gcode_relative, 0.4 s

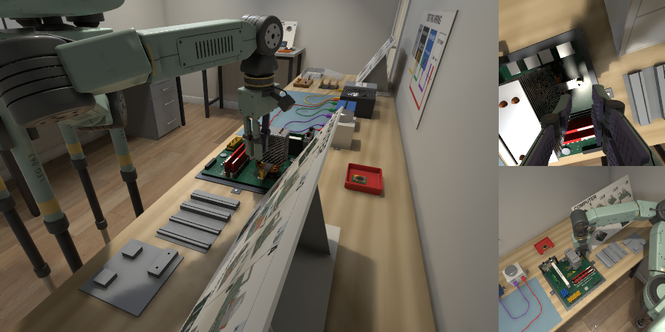R 629 74 118, 1 4 -100, -33 -94 -4, 24. Base. Camera 823 -479 410, -32 80 -51, 93 37 1

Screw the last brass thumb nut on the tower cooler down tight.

G91 G1 X-53.9 Y-13.6 Z65.8 A-1.7 B0.0 C-0.1 S64.4
